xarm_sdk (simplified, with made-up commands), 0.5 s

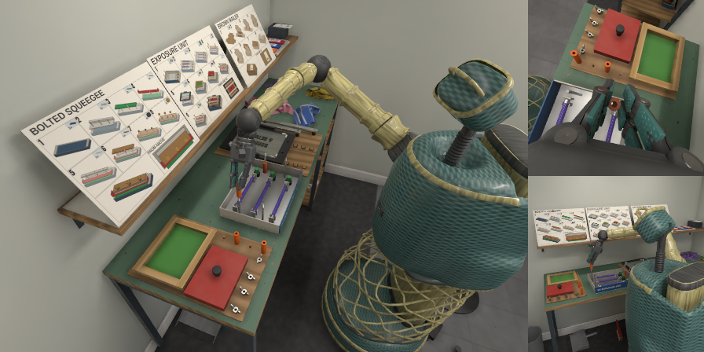R 743 5 211, 13 49 -87, 97 -26 -1, 18. Camera 602 747 937, 5 -74 -68, -100 -8 2
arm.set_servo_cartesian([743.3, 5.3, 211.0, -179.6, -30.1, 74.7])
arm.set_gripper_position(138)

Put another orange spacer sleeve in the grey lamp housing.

arm.set_servo_cartesian([744.7, 5.9, 176.5, -179.7, -30.1, 74.7])
arm.set_gripper_position(0)
